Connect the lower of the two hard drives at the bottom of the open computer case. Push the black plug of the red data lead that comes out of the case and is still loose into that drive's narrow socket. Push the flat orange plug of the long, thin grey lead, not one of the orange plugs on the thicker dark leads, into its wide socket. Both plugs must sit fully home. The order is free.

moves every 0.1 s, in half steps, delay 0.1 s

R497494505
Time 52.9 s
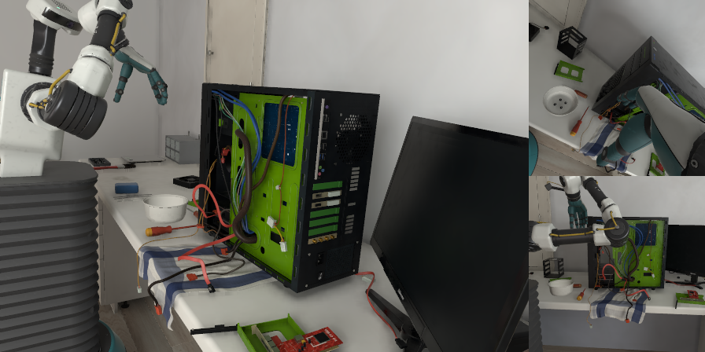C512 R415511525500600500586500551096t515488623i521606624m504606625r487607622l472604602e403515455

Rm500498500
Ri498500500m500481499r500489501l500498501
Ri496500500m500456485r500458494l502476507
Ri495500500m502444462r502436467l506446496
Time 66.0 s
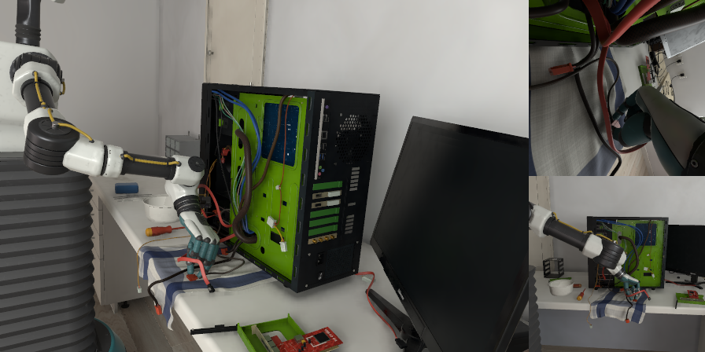C512 R465608468480592466586500449003t514535625i515562626m506543574r490540566l478539560e389534456

Rt501502499i501497499
Rt501507498i501492498m500500499r500500499l501500499
Rt501510498i502491497m500500497r500500497l501500497
Ri501491497
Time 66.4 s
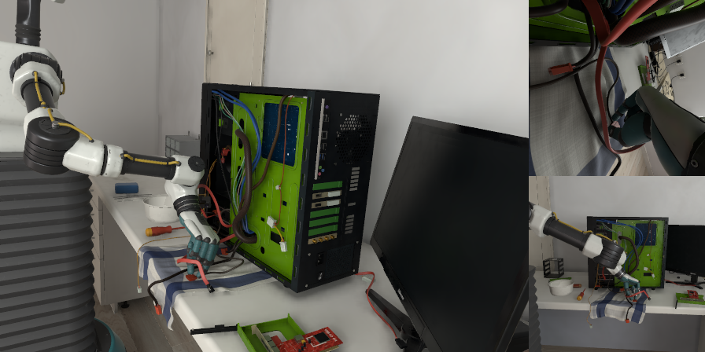C512 R465608468480592466586500449001t515536624i516560626m506544574r490540566l479539560e389534456

Rt500509498i501490497m500500497r500500497
Rt501510497i502489497m500500497r500500497l500500497
Ri502488496m500500497
Rt501511496m500500497r500500497
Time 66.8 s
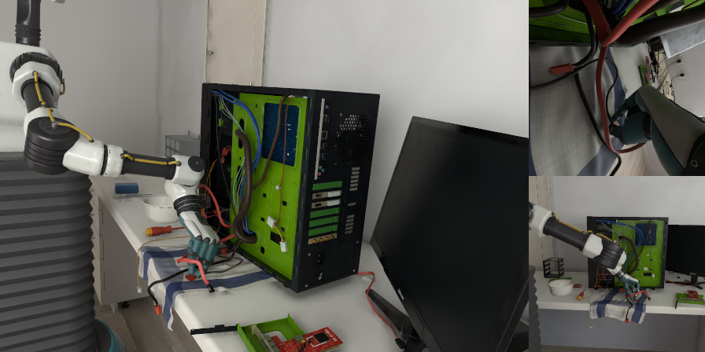C512 R465608468480592466586500449000t515538624i516559626m506544571r490540562l479539556e389534456

Rm500500497r500500497l501501498
Rl500500498
Rt501509497i502490497r500500499l500500499
Rt500503499i501495498m500500502r500500502l500500502
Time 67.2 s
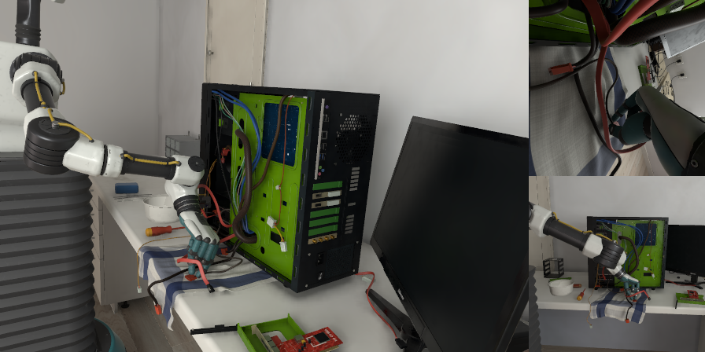C512 R464608468480592466586500449000t515538624i516559626m506544567r490540559l479540553e389534456

Rt500497500i500501499m500498504r500501505l500499504
Rt499495500i499502499m500498505
Rt499494500i499502500m500499504r500500504l500500502
Rt500494500l501500502
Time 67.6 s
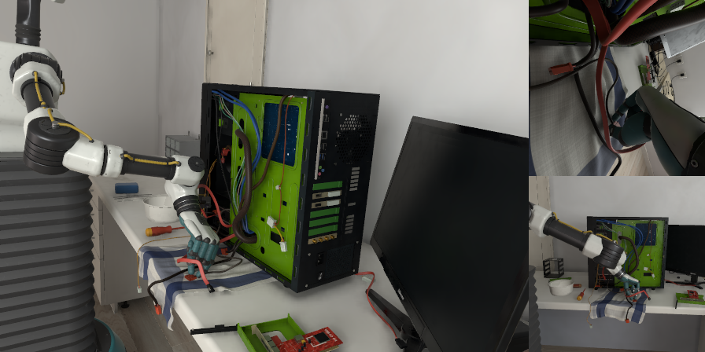C512 R464608468480592466586500449000t515536624i516560625m506542571r490540563l478539557e389534456

R500494500t500495500m500501502r500500502
R500492500t500498500r500500502l500500502
R503492499497508501500t500501500i500501500
R504494501497518501500m500501501l500500501
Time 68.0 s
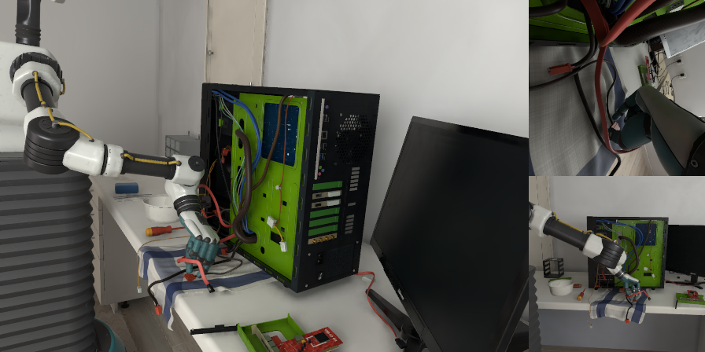C512 R465607468480592466586500448006t515531624i515561626m506543573r490540566l479539559e389534456

R506496502499526502500
R509498501499526502500
R506496499498526503500
R503496499499520502500
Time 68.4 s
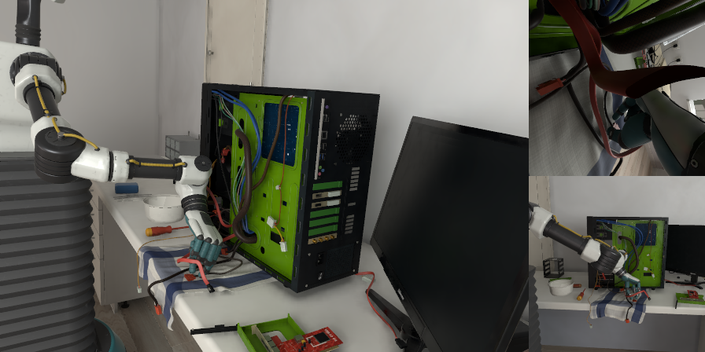C512 R466607468473591469576500435005t515532624i516561625m506544574r490540566l479539559e391540460

R500494500
hold
hold
R496496499502502497500t500501500i500499500
R494496498505504493500t501504499i501495499m500500499r500500499l500500499
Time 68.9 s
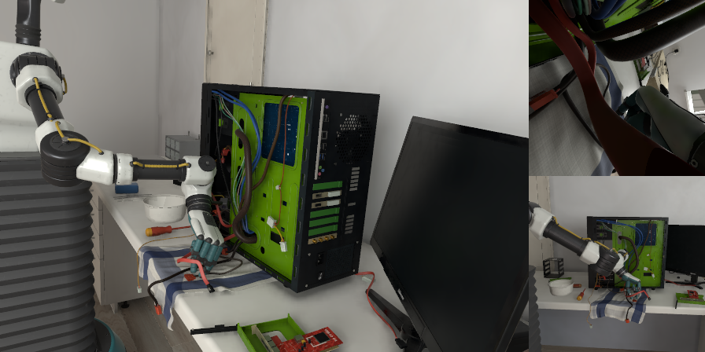C512 R466607468471591471571501430005t515532624i516561625m506544574r490540566l479539559e393542463

Rt500504500i500496500m499500500r499500500l500500501
R496496499i500496500l500500501
Rt500502501m500500501l500500501
Rt500499500
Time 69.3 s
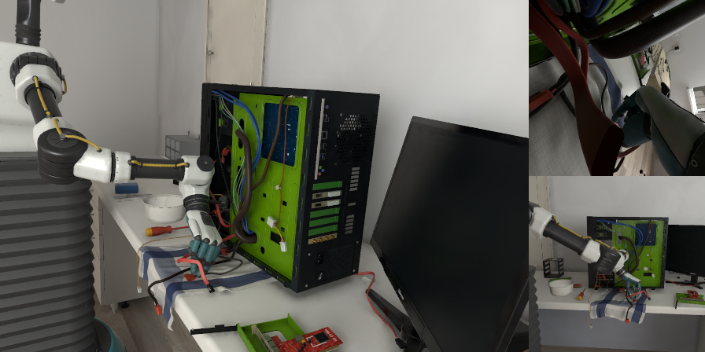C512 R466607467473593473570500429000t515536624i516557625m506544574r490540566l479539560e392541461

R493496495t500505498i501494498m500500499r500500499l500500498
R487496491t500502500i500498500m500500499l501500499
R481496485496500502500t500506499i501495499m500500498r500500498l501500499
R478498482495500504500t501508498i501494498m500500497r500500497l501500497
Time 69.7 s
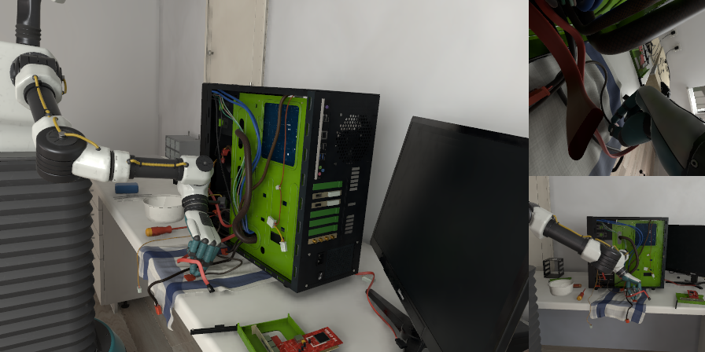C512 R465607466473592473570500429000t515539623i517553624m506544574r490540566l478539559e392539460

R478498480494500505500t501508497i502492497m500500497
R476498479495500507500t500504499i500496499m500500497r500500497
R475496476495500507500m500500497r500500497l501501498
R475496476494500505500t500504499m500500497l500501498
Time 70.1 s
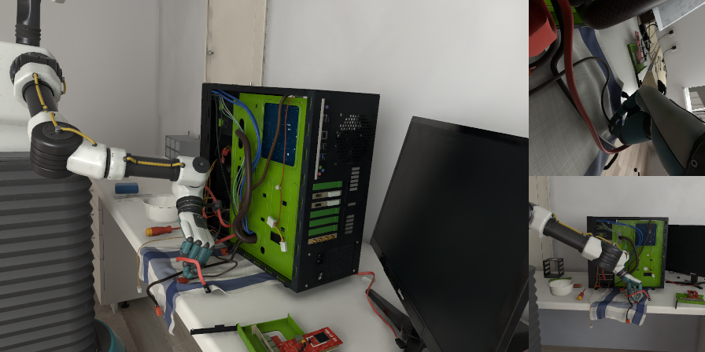C512 R461607462470591470570500429000t515541623i517552624m506544571r490540563l479539556e390536457

R476496479495500504500t500498501i500504501m500499504r500501504l500500503
R478496482497500505500m500500506l500501503
R485496490t500498501r500501504
Ri499502500r500500502l500500502
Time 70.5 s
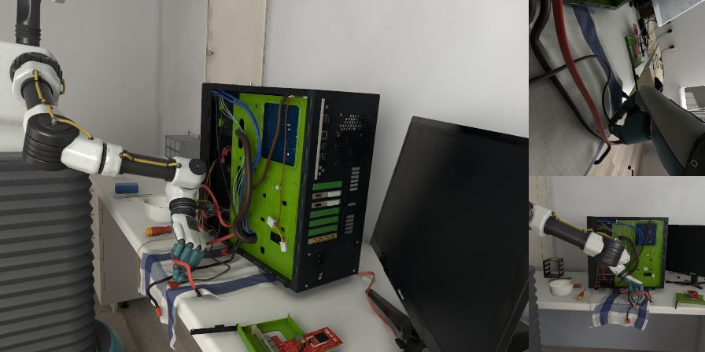C512 R456607458467589467570500429000t515539624i517554625m506543572r490540564l479539557e389532454

Rt500499500
Rt500499500l500499501
Rr500500501
hold
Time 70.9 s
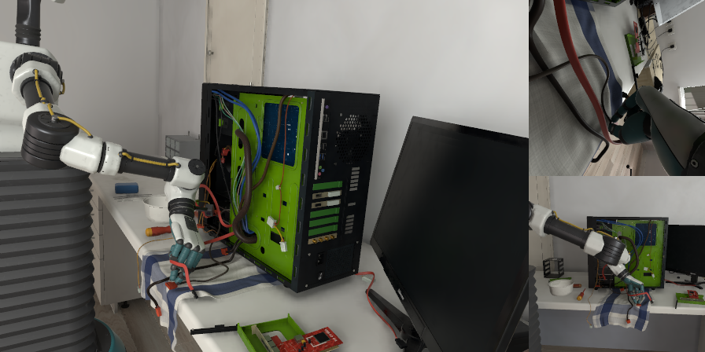C512 R456607457466588467570500429000t515539624i516556625m506544574r490540566l478539559e389531454

hold
hold
Rt501499500
hold
hold
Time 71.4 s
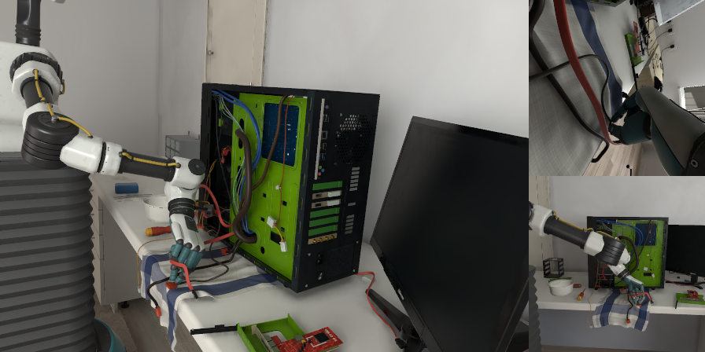C512 R456607457466588467570500429000t515538624i516556625m506544575r490540566l478539559e389531454

R497492501
R497490501t500492500i499506500
Rt500480500i499515500
R499494502t500478499
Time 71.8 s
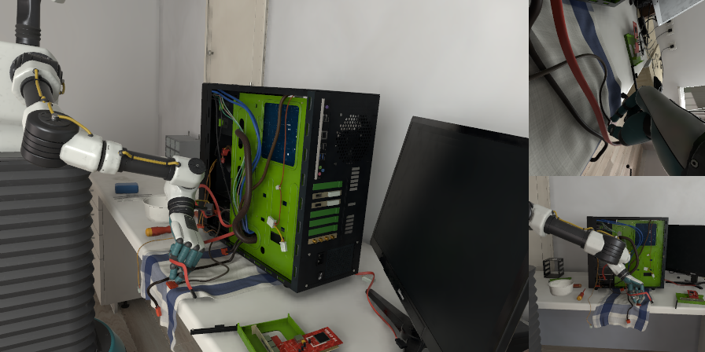C512 R455606457466588467570500429001t515535624i516558625m506544575r490540566l478539559e390530454

Rt500481499r500501500
Rt500488499
Rt500494499
R498496499t500498500
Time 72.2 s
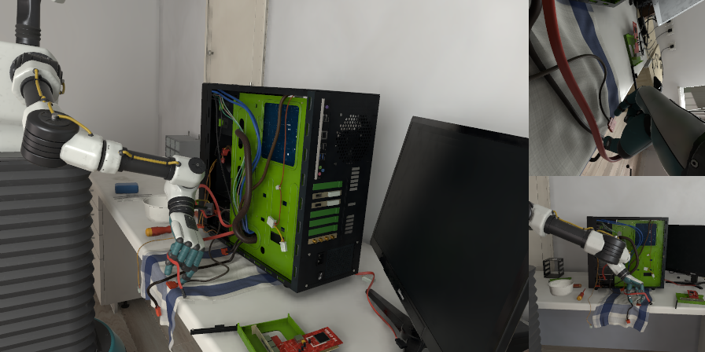C512 R455606457466588467570500429028t515514623i515571625m506544575r490540566l478539559e390530454

R496496495500506500500t500501500
R492498490500512500500t500503501
R489500488500514500500t500504501
R487500486498516499500t500505501r500500501
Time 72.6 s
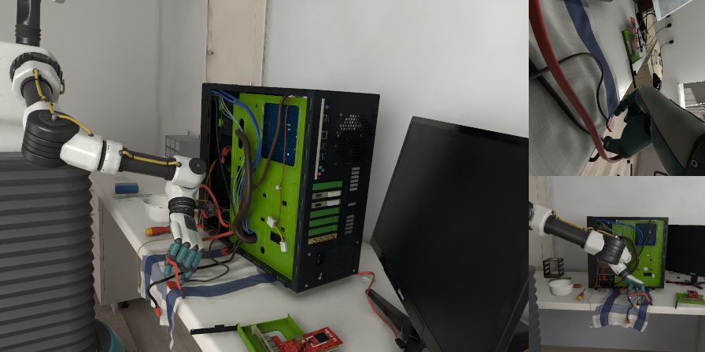C512 R455606456465588469567500425027t515516623i515571625m506544575r490541566l478539559e390530454

R487500486498516499500t500505501
R489500488500514500500t500505501
R491502492500508500500
R495504497t500503500
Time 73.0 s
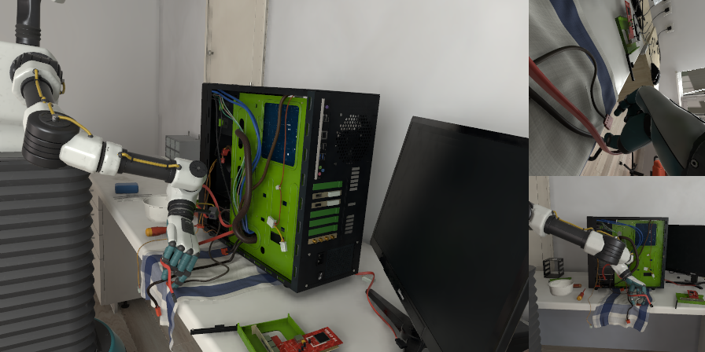C512 R453607453462588472559500419021t516521625i515571625m506544575r490540567l478539559e390531454

R497504501t499502500
R497504501
R497502501r500500499
Rt499500499
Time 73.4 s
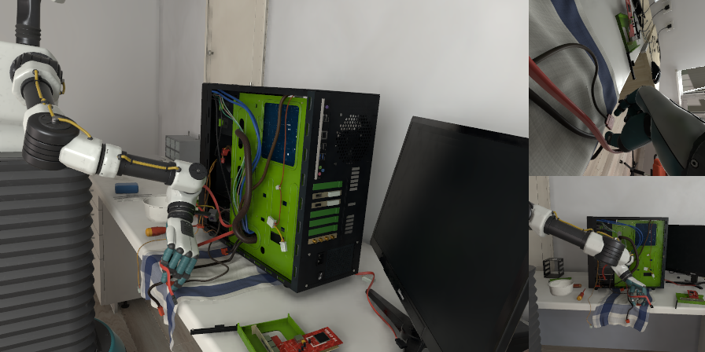C512 R453608453462588472559500419019t515523625i515571625m506544575r490540567l478539559e390532455

hold
hold
hold
Rt500499500
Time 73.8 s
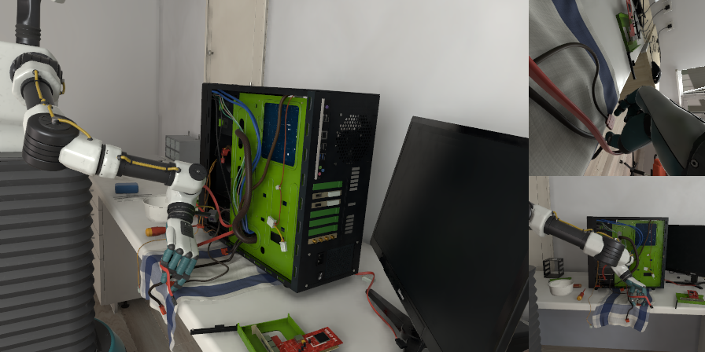C512 R453608453462588472559500419019t515523624i515571625m506544575r490540566l478539559e390532455

hold
R499496502t500501500i500498500
R499496504501498498500t501506499i501494499m500500498r500500498l501500499
R501496506t501504500i500495500m500499500r500500501l501500501
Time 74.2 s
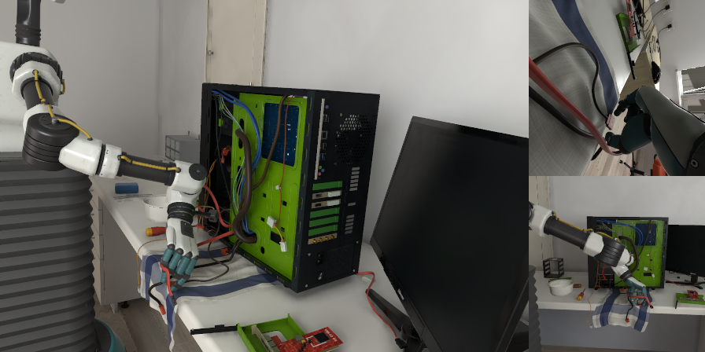C512 R453608453462588472559500419019t515523624i515570625m506544575r490540566l478539559e390532455

Rt500504500i499496500r500500501
Rt500502501i499497501m500500501r500500501l500500501
Rt500502500i500496500
Rt500503500i501494500
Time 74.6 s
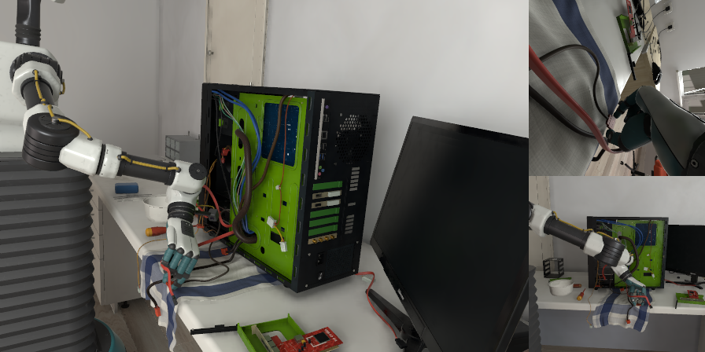C512 R453608454462588472559500419012t515528624i515565626m506543574r490540566l479539560e390532455

Rt500501500i501497499
Rt500506499i501493498m500500499r500500499l500500499
Rt500509498i501491497m500500497r500500497l500500497
Rl501500497
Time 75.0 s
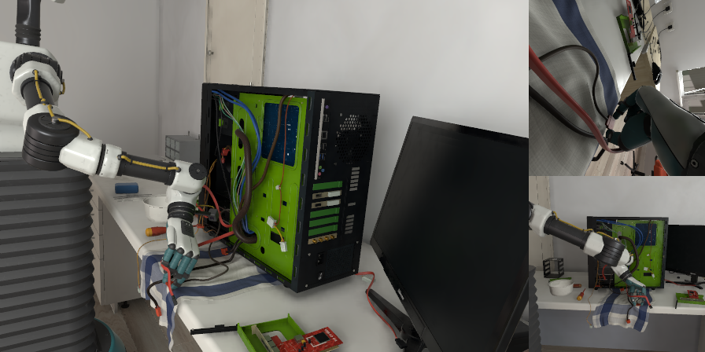C512 R453608454462589472559500419011t515527625i516563625m506544574r490540566l479539559e390532455

Rm500500497r500500497
Rm500500497r500500497l501501498
Rm500500497l500500498
hold
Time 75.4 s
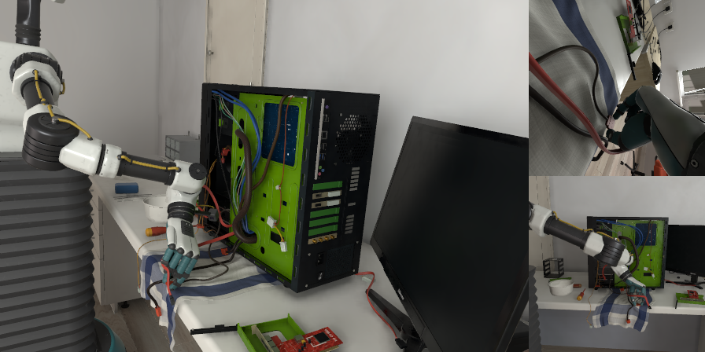C512 R453608454462589472559500419010t515528624i515563625m506544570r490540562l479540556e390532455

Rm500500497r500500497l500500498
hold
hold
Rm500500497r500501499l500501499
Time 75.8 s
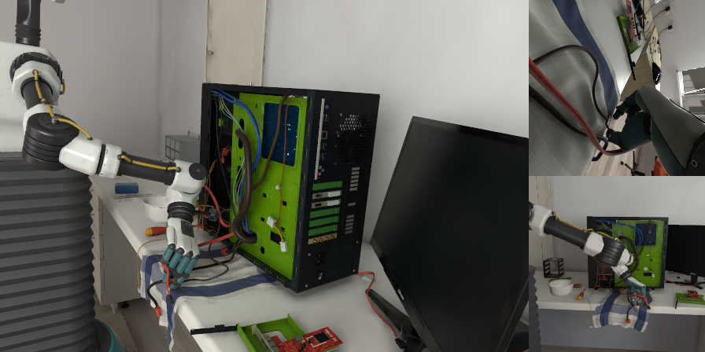C512 R453608454463589472559500419010t515528624i515563625m506544567r490540559l479540554e390532455

hold
hold
R497494501500498500500r499501499l500501499
R494492498
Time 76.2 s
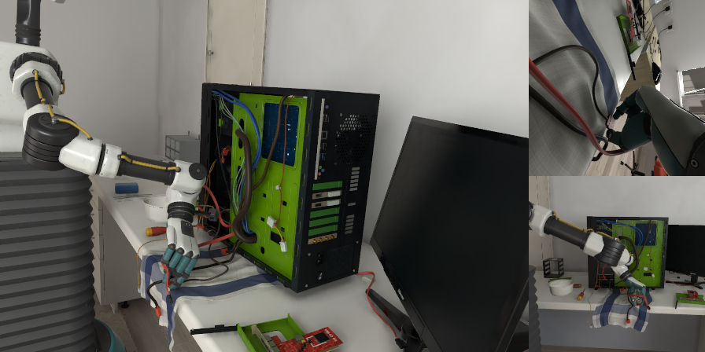C512 R453608454463589472559500419010t515528624i515563625m507544564r490541558l478541553e390532455

R487490494499498502500
R479492488498500503500
R475494483497500505500
R472498481497500505500
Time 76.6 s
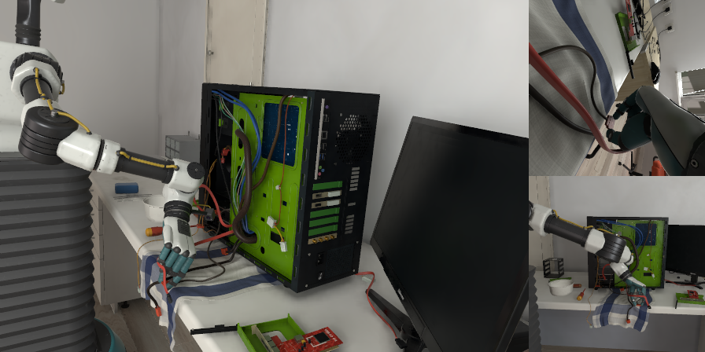C512 R450607452461588471560500420010t515528624i515563625m507544564r490541558l478542552e389528453

R475500483
R479504485496500502500
R485506490496500502500
R491504496
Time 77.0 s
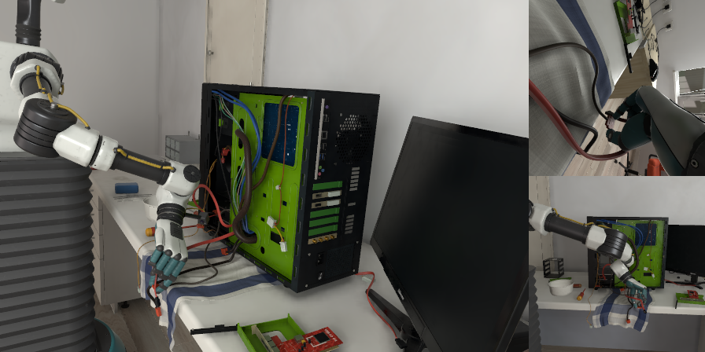C512 R446608448459586469560500420010t515528624i515563625m507544564r490541557l478542552e389525451

R496500499
hold
hold
Rt501507498r500501500
Rt500504499i500497499m500500502r500500502l501499502
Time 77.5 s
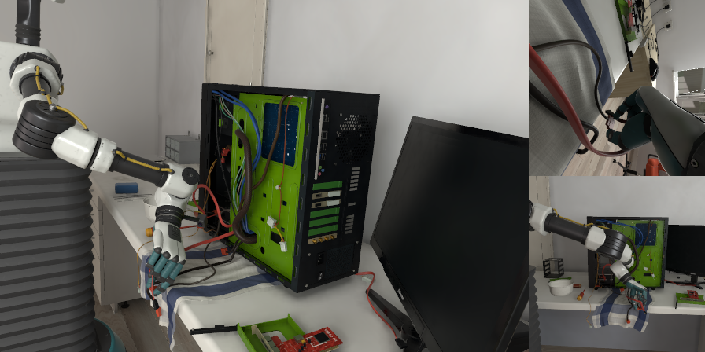C512 R446609448459586469560500420010t515528624i515563625m507544564r490541557l478542552e388525451

Rt500498500i500504500m500500504r500499506l500499503
Rt500495500i500508500m500500509r500499505l501498506
Rt500495500i500508500l500499503
Rt500495500r500500502
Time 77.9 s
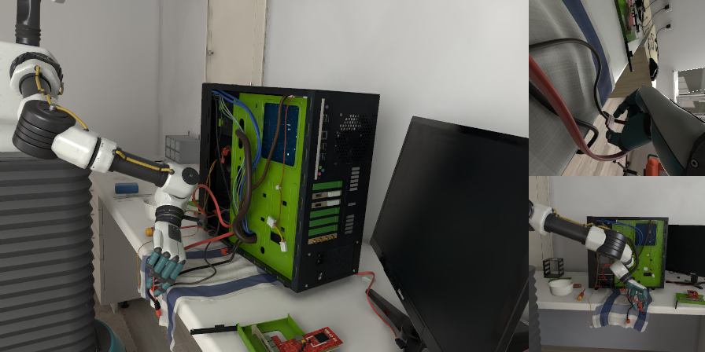C512 R446609448459586469560500420015t515525624i515568625m507544571r490541563l479540556e389525451

Rt500497500i500502500r500500502l500500502
Rm500500501l501499503
Ri500499500r500500502
hold
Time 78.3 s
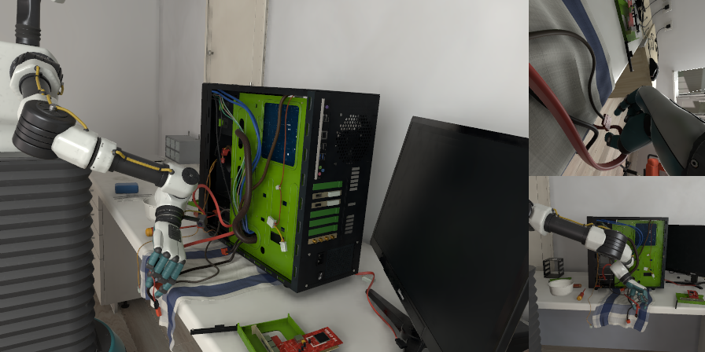C512 R446609448459586469560500420021t515522624i515571625m507544574r490541565l479539559e389525451

hold
hold
R493496495t500501500
R492492490502500501500
R498490482
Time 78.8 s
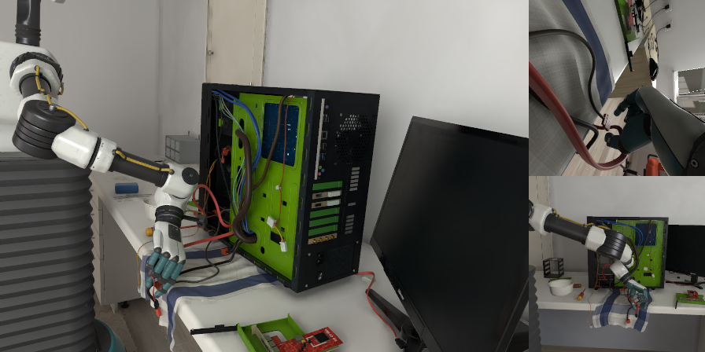C512 R445609448459586469560500420021t515521624i515571625m507544574r490541566l479539560e389525451

R510486475t500501500
R518486471
R522484472
R524486475t500501500
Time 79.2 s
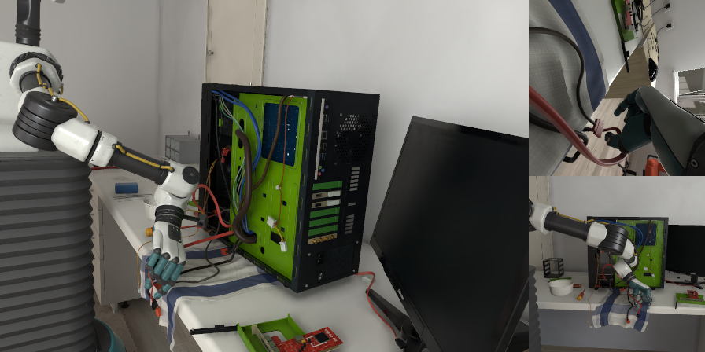C512 R447607443458586469560501420020t515523624i515571625m507544574r490541566l479539560e390521450

R527486482
R530488499
R533490516497500501500
R532492532t500504499i500496499m500500499r500500499l500500499
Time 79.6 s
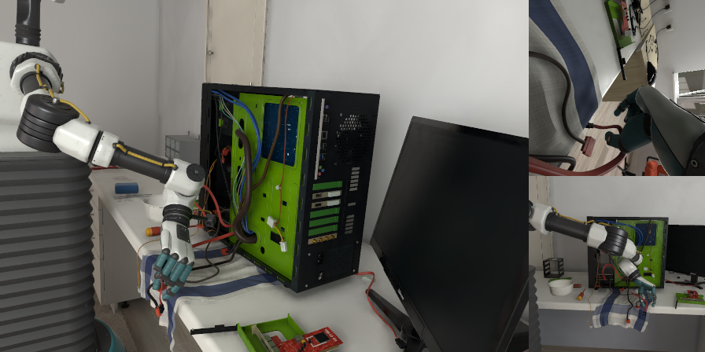C512 R452605440458586470560501420019t515523624i515571625m507544574r490541566l479539560e391523452

R526494540t500504500i500496500m499500500r500500501l500501500
R510494546t500504500i500496500
R491496548i500497501m500500501r500500501
R478498546t500503500i500496500
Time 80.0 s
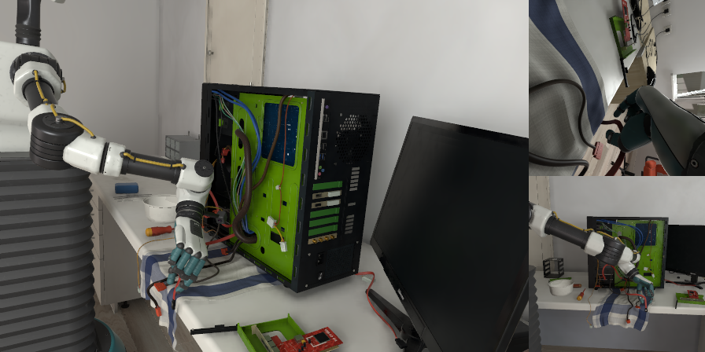C512 R458604446458585469560500420014t515527624i515567625m506544574r490540566l479539560e392532456

R471500538i500497499m501500500r500500499l500500499
R475500529t500503500i500497500m499500500l500499500
R479502520i500496499m500500499l500499499
Rt500505499i501493499m500500497r500500497l500500498
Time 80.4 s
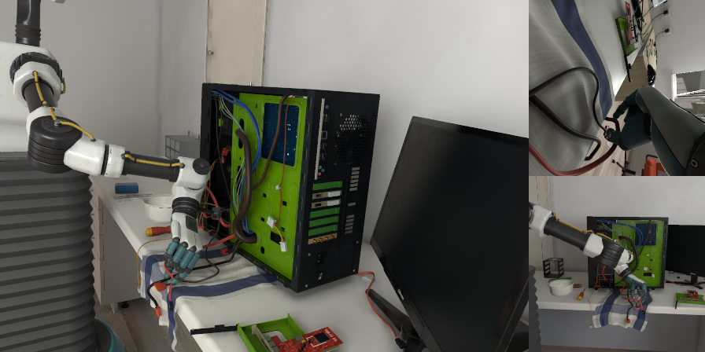C512 R453604454458585468560500420009t516529624i516564625m507544574r490541566l479539559e391534456

Rt500506498i501493498l501500497
R499496502m500500497r500500497
Ri500497499m500500497r500500497l501501497
Rm500500497
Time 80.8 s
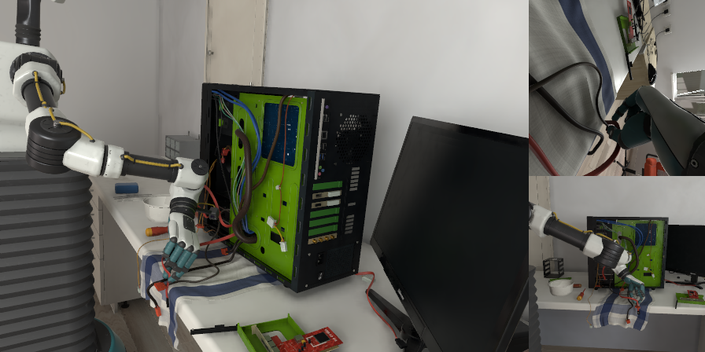C512 R452605455458585468560500420000t516535623i517557624m507544571r490540563l479539557e390534456

Rm500500497r500500497l500500498
Rm500500497r500501497l500500498
Rt500500501m500500497
Rt500499501i500501501l500501499
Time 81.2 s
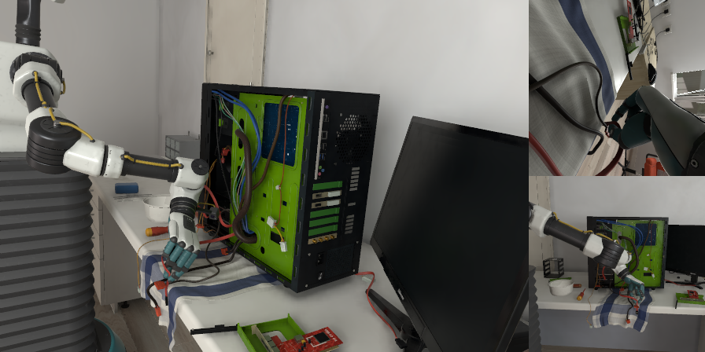C512 R452605455458585469560500420000t516536622i516556623m507544567r490541559l479540554e390534456

Rt500498501i500502501r500501500
Rm500500501r500500501l500500501
Rt500495501i499507501m500500505r500499505l500499504
Rr500499504
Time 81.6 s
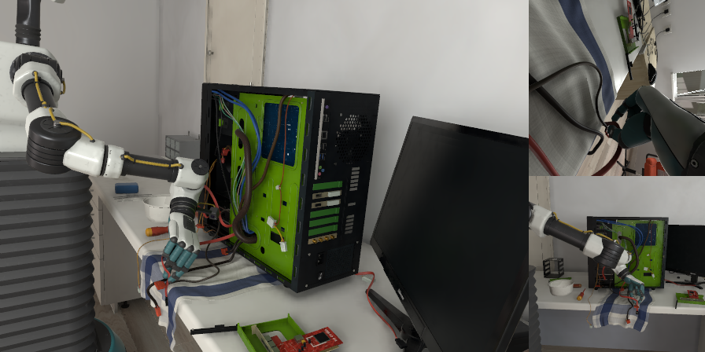C512 R452605455458585469560500420001t516534623i516557624m507544566r490541559l478540554e390534456

Ri499505501
Rm499500502r500500502l500500502
Rm499500502r500500502
Rt500503500i500497500m500500504r500500503l501500502
Rt499504500i500495500m500500503
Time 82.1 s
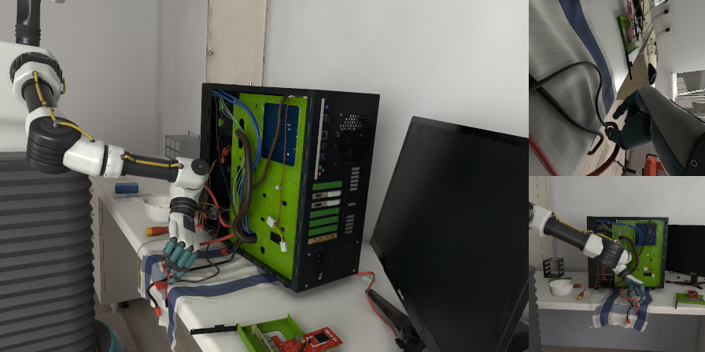C512 R452605455458585469560500420008t516531624i515563625m506544571r490540564l478539558e390534456

hold
Rt500504500i501495500
Rt500504500i501495500
Ri500495500
